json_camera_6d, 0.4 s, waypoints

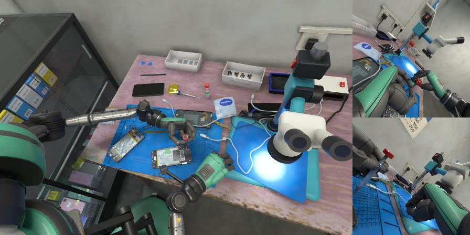R 158 146 648, 61 6 79, 46 -84 -29, 0, tips 14 39 124, 22 48 125, 4 50 125, -12 51 122, -28 53 109. L 43 94 660, 39 83 -40, -92 39 -8, 0, tips 19 -37 106, 19 -54 107, 6 -46 62, -10 -43 56, -22 -42 51. Camera 694, -15 -52 -84
{"right": {"position": [0.158, 0.146, 0.648], "rotation": [-0.648, -0.544, 0.533, 0.461, -0.837, -0.293], "gripper": 0.000, "thumb": [0.014, 0.039, 0.124], "index": [0.022, 0.048, 0.125], "middle": [0.004, 0.050, 0.125], "ring": [-0.012, 0.051, 0.122], "little": [-0.028, 0.053, 0.109]}, "left": {"position": [0.043, 0.094, 0.660], "rotation": [-0.086, -0.396, -0.914, -0.919, 0.386, -0.081], "gripper": 0.000, "thumb": [0.019, -0.037, 0.106], "index": [0.019, -0.054, 0.107], "middle": [0.006, -0.046, 0.062], "ring": [-0.010, -0.043, 0.056], "little": [-0.022, -0.042, 0.051]}}

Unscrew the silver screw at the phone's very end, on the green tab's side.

{"right": {"position": [0.158, 0.146, 0.648], "rotation": [-0.648, -0.544, 0.534, 0.462, -0.837, -0.293], "gripper": 0.000, "thumb": [0.015, 0.042, 0.123], "index": [0.022, 0.051, 0.125], "middle": [0.004, 0.050, 0.125], "ring": [-0.012, 0.051, 0.122], "little": [-0.028, 0.053, 0.109]}, "left": {"position": [0.046, 0.095, 0.662], "rotation": [-0.058, -0.421, -0.905, -0.802, 0.559, -0.209], "gripper": 0.001, "thumb": [0.021, -0.053, 0.097], "index": [0.022, -0.039, 0.097], "middle": [0.006, -0.045, 0.063], "ring": [-0.011, -0.043, 0.056], "little": [-0.022, -0.042, 0.051]}}
